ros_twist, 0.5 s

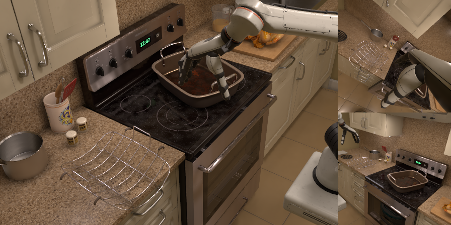R 464 274 427, 0 0 -100, 100 0 0, 136, tips 21 -15 175, 30 148 177, 6 149 178, -18 150 173, -40 147 146. Camera -126 1177 1126, 51 -62 -59, -80 -60 -5

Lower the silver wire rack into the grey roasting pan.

twist: {linear: {x: 0.014, y: 0.035, z: -0.045}, angular: {x: -0.01, y: -0.06, z: 0.00}}
gripper: {position: 0.122}
thumb: {thumb_x: 0.000, thumb_y: 0.019, thumb_z: 0.003}
index: {index_x: 0.000, index_y: -0.018, index_z: 0.003}
middle: {middle_x: 0.000, middle_y: -0.027, middle_z: 0.000}
ring: {ring_x: 0.000, ring_y: -0.027, ring_z: 0.000}
little: {little_x: 0.000, little_y: -0.016, little_z: 0.008}
